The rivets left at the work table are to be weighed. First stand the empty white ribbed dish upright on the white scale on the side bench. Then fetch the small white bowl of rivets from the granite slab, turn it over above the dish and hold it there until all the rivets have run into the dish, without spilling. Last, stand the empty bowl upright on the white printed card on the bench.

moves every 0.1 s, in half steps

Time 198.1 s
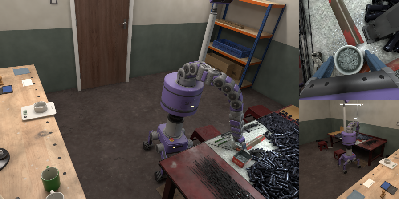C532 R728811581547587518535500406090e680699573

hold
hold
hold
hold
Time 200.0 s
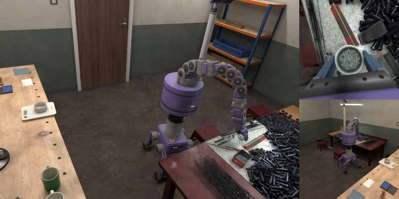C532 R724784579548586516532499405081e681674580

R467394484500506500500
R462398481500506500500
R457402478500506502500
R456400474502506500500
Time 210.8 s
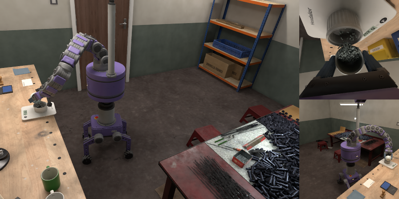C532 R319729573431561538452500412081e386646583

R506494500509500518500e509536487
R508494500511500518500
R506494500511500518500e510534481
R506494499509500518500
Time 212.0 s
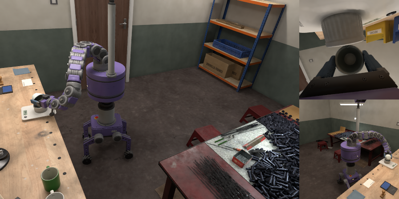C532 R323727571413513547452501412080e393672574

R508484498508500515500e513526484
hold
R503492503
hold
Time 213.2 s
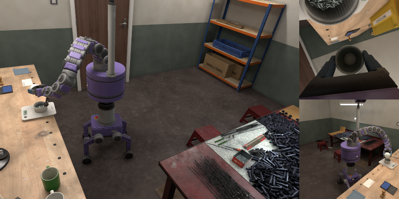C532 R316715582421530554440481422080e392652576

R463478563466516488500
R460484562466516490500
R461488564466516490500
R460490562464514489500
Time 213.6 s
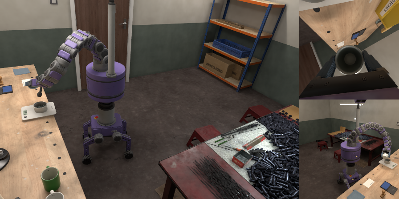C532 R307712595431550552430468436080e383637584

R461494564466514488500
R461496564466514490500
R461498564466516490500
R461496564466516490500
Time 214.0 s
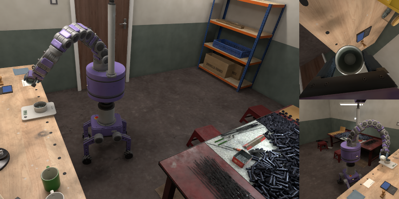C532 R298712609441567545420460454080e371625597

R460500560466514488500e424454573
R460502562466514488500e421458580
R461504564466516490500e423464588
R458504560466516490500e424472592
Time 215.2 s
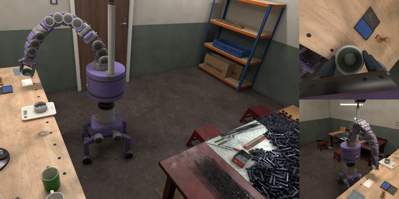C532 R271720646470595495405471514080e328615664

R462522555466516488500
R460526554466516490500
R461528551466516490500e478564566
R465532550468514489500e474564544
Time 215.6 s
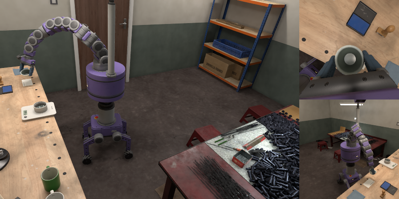C532 R262727658476594474406485532080e323628685

R464536546469514491500e471566532
R467544541469514491500e465572525
R470550537471512493500e460576521
R474552527483508496500e465570507
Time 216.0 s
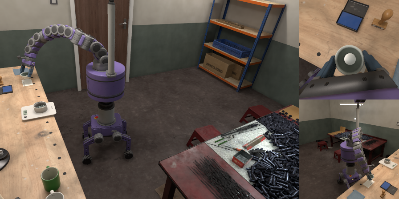C532 R255738667479587456409500542080e316643691

R486552516
R494538510
R500522502
R504508499
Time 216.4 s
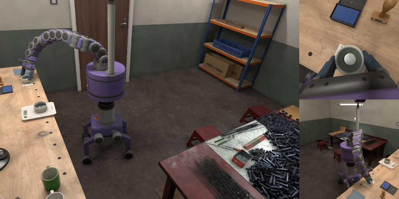C532 R253746669479587456410500543080e312652691

hold
hold
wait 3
R503496497
hold
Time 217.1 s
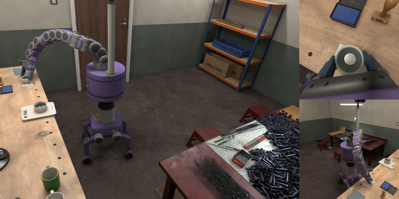C532 R253746668479587456410500543080e312652691

hold
R502498500
hold
R502496500
R502498500
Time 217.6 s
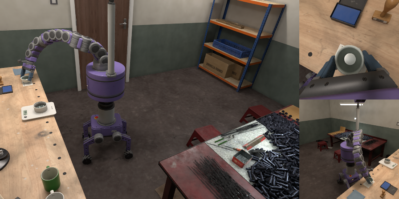C532 R253746668479587456410500543080e312652690

R502504500
R502506500
R502506500
R502508501
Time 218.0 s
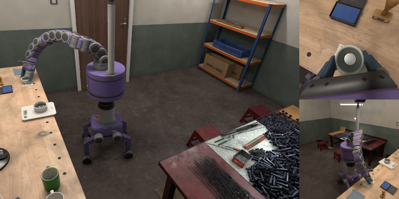C532 R253748668479587456410500543080e312653690

R502508501
R502508500
R502496500
hold
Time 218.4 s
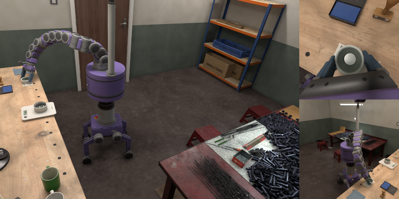C532 R253749668479587455410500543080e312654690

hold
hold
hold
hold
R502496500500500500514
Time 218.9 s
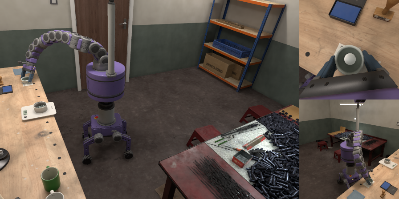C532 R253749668479587456410500543080e312654690

hold
hold
hold
R502496500
R504484501
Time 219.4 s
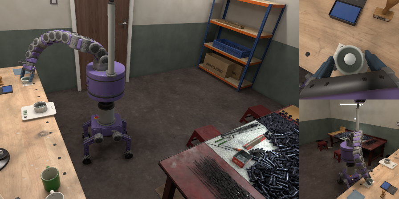C532 R253749668479587456410500543094e312654690

R505468503
R506442509
R507420513
R510408516
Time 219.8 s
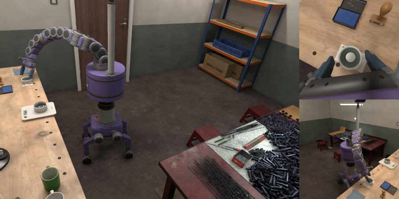C532 R254738670479587456410500543094e315645693

R508402516502500500500
R509406518
R508412515501500498500
R507434511
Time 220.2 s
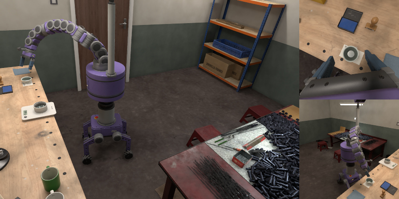C532 R256718673479588457410500543094e320631698

R503456505502500500500
R503480503
hold
hold
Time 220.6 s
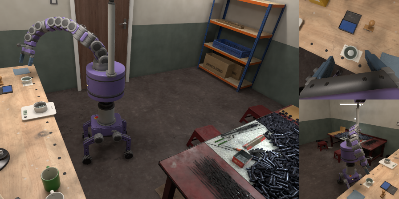C532 R256713674479588458410500543094e321627699

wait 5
R504496499
hold
hold
hold
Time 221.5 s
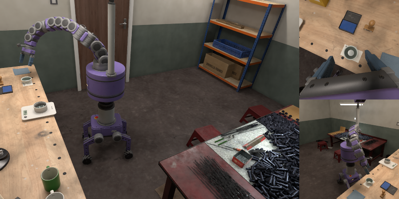C532 R256713674480588457410500543094e321627699

hold
hold
hold
hold
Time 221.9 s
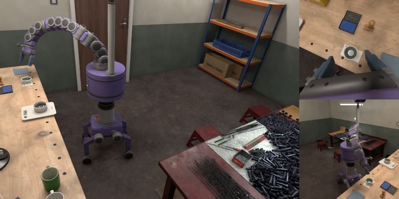C532 R256713674480588457410500543094e321627699

done
